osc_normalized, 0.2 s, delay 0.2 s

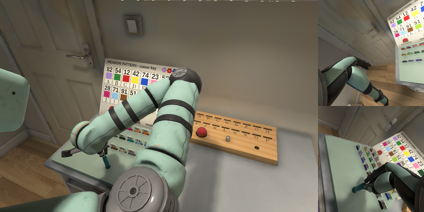R 426 -103 100, 0 0 -100, 100 -7 0, 0, tips 13 32 105, 20 45 106, 5 45 105. L 447 124 344, 0 0 -100, -98 -19 0, 81, tips 13 10 103, 18 -89 104, 3 -90 105. Base. Camera -72 -242 639, 80 -12 -59, -18 -98 -5

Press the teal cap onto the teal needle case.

[0.000, 0.001, -0.034, 0.000, 0.000, 0.000, 1.00, 0.003, 0.042, -0.018, -0.004, -0.027, -0.014, 0.000, -0.023, -0.015, 0.000, 0.000, 0.000, 0.000, 0.000, 0.000, -1.00, 0.000, 0.000, 0.000, 0.000, 0.000, 0.000, 0.000, 0.000, 0.000, 0.000, 0.000, 0.000]
